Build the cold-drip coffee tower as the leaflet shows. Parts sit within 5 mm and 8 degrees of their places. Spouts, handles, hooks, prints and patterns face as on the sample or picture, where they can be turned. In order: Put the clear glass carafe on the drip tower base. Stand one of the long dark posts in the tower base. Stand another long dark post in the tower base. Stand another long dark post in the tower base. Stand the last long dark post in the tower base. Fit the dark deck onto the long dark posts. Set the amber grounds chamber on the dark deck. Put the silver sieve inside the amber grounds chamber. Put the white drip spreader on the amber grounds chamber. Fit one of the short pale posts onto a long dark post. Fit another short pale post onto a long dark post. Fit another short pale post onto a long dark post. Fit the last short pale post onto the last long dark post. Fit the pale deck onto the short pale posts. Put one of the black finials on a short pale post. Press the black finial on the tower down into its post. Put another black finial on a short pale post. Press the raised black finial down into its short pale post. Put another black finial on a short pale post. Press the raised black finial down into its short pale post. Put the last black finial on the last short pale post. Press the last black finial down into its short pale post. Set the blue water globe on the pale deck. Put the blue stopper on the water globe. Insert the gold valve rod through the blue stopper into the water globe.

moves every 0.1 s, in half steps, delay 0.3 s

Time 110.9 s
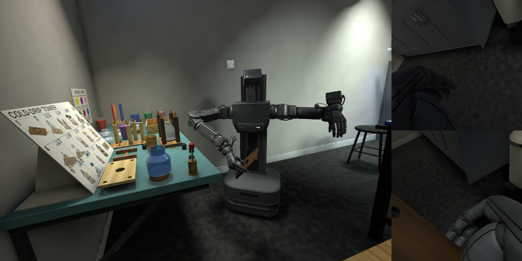C514 R557613469580557482460530414024t512514604i520550605m505550606r491536547l482535543e492558557 L676576476500600500539500592081t513510603i518411604m503410605r489410602l476412586e724565551

R501432478508530459500
R501434478508530459500
R501436478509530462500
R500440480508528463500e504502495
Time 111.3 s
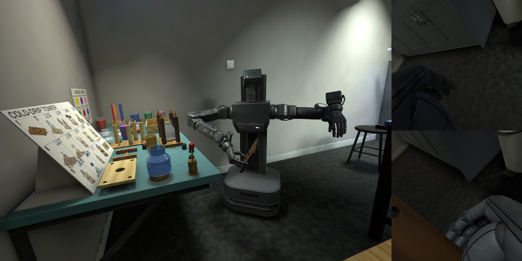C514 R557602465587539470454544423024t512514604i520550605m505550606r491536547l482535543e491559558 L676576476500600500539500592081t513510603i518411604m503410605r489410602l476412586e724565551

R500450483506524469500
R501462488504518478500
R502476494502510487500
hold
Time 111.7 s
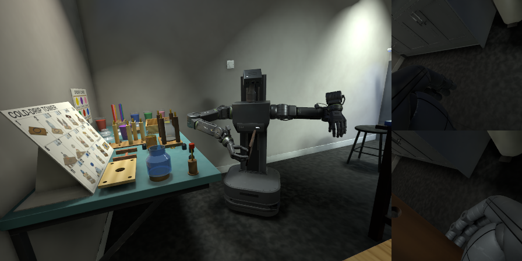C514 R558592461588522457453558433024t512514604i520550605m505550606r491536547l482535543e491560558 L676576476500600500539500592081t513510603i518411604m503410605r489410602l476412586e724565551

Rt505525494
R499496502
hold
hold
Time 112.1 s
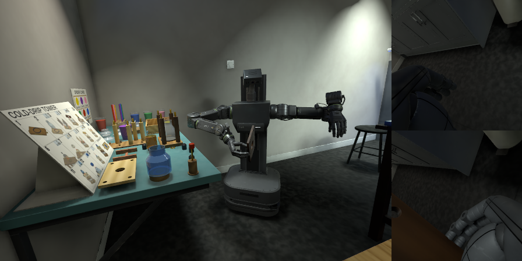C514 R558587459586514451454564438024t512514604i520550605m505550606r491536547l482535543e491560558 L676576476500600500539500592081t513510603i518411604m503410605r489410602l476412586e724565552

hold
Lr500501500
Li501500500m501500500r500517501l501507503
Li502500500r501544490l503531505
Lm502500500r502553464l506551489
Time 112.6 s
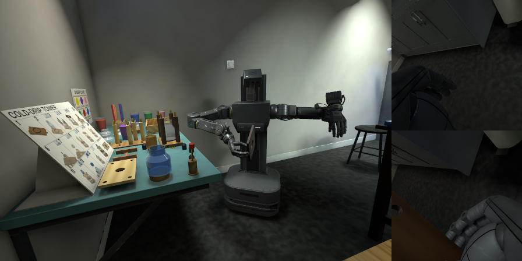C514 R558587459586514451454564438024t513514605i520550605m505550606r491536547l482535543e491560558 L676576476500600500539500592081t513510603i518411604m503410605r489410602l476412586e724565552

Lr502538456l505546465
Ll504524460
Ll501504475
Ll500499491
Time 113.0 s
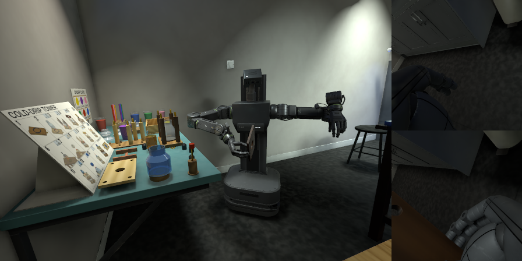C514 R558587459586514451454564438024t513514605i520550605m505550606r491536547l482535543e491560558 L676576476500600500539500592081t513510603i520411604m505410605r491465572l481463577e724565552

Lr500499496
L498500503
L494502501502500504500l500500499
Rt502525494 L489506502503500510500
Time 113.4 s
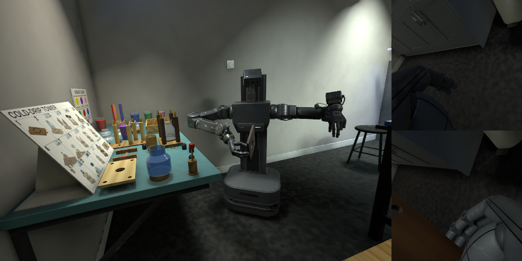C514 R558587459586514451454564438024t513514605i520550605m505550606r491536547l482535543e491560558 L676576476500600500539500592081t513511603i520411604m505410605r492467559l482467551e724565552

L483510500505500516500e498514496
L474516498508500523500e496524492
L465520496511500528500e496528489
L455522496512500534500e490534483
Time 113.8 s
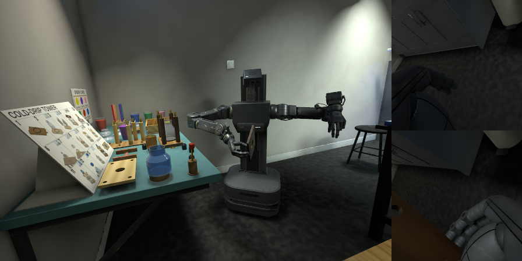C514 R558587459586514451454564438024t512514604i520550605m505550606r491536547l482535543e491560558 L674577476496600502539500592081t513511603i520411604m505410605r492466555l482467550e724566551

L446522495516500539500e490538483
L436522495518500546500e487540478
L428522493520500550500e483542472
L418520493525502554500e481544468
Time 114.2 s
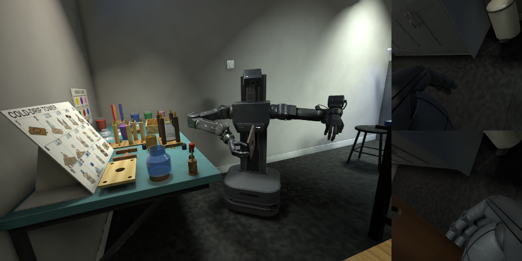C514 R558587459586514451454564438024t512514604i520550605m505550606r491536547l482535543e491560558 L668580476482598507539501592081t513511603i520411604m505410605r492466555l482467550e724569550

L408514493528502556500e479544464
L398508493531504558500e474544455
L390502493533506560500e468544449
L385496494537506558500e465540444
